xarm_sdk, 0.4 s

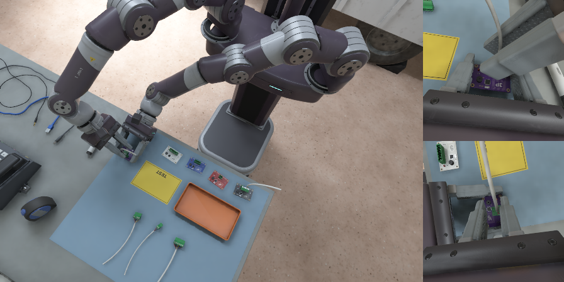R 551 -264 50, 1 55 -84, 100 -4 -1, 24. L 553 -265 18, 90 -4 -43, -4 -100 1, 59. Camera 676 59 768, -38 -12 -92, -47 88 8
right.set_servo_cartesian([551.0, -263.6, 49.8, -179.2, -33.1, 87.3])
right.set_gripper_position(214)
left.set_servo_cartesian([552.8, -264.6, 18.0, 179.3, -64.5, -1.9])
left.set_gripper_position(532)

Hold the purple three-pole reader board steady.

right.set_servo_cartesian([552.6, -262.9, 46.5, -179.3, -33.1, 87.2])
left.set_servo_cartesian([552.8, -264.3, 13.8, 179.0, -64.1, -1.9])
left.set_gripper_position(424)
